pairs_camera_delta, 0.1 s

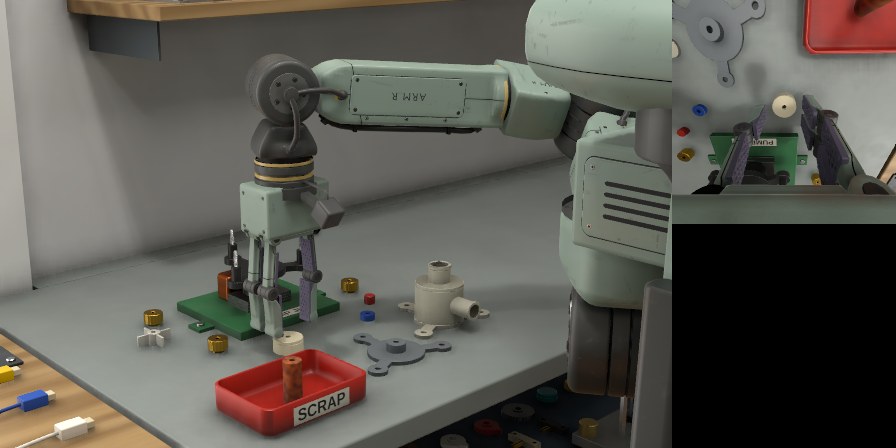R -53 98 1134, 1 96 27, -76 18 -63, 45. Camera 444, -1 -96 -27

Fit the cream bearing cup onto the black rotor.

position x=+0 y=+5 z=+1
